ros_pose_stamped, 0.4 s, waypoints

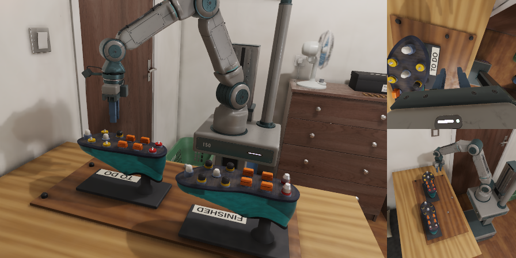R 426 -338 1017, 0 -1 -100, -94 -33 0, 28. Base. Camera 1203 183 1334, -89 -27 -36, -31 95 6
pose: {position: {x: 0.4261, y: -0.3377, z: 1.0165}, orientation: {x: 0.817, y: -0.577, z: 0.004, w: 0.003}}
gripper: {position: 0.0282}
base: {forward: 0.0000, left: 0.0000, turn_left: 0.000}

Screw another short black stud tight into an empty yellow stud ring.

pose: {position: {x: 0.3852, y: -0.3953, z: 0.9323}, orientation: {x: 0.962, y: -0.274, z: 0.004, w: 0.000}}
base: {forward: -0.0001, left: 0.0000, turn_left: 0.000}
